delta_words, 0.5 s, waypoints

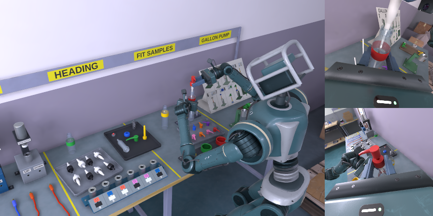R 177 731 1497, -91 33 -24, -25 0 97, 30. L 177 847 1499, 35 24 90, 93 0 -36, 40. Base. Camera 1052, 0 51 86, 100 0 0

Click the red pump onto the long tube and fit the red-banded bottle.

R down 12 tipaway 0 close 29 L right 0 close 9
